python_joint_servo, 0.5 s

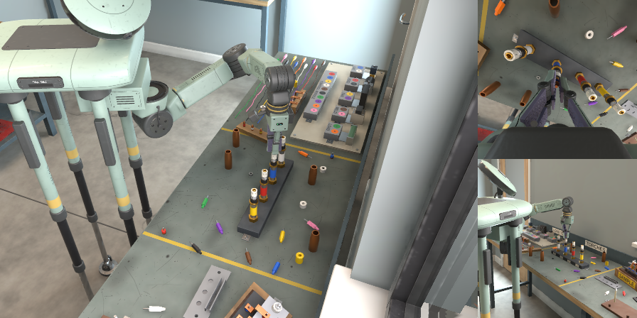R joints -30 109 68 103 65 106 96, 622 -193 1022, 0 0 -100, 6 -100 0, 5. Torso joints 603. Base. Camera 444 -1230 1854, 5 76 -64, 100 -6 0
arm.servo_j([-0.524, 1.909, 1.181, 1.796, 1.138, 1.846, 1.682])
arm.gripper.move(0.005)
torso.move(0.603)
base.move(0.000, 0.000, 0.000)

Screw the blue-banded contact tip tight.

arm.servo_j([-0.514, 1.886, 1.162, 1.796, 1.155, 1.871, 2.040])
arm.gripper.move(0.020)
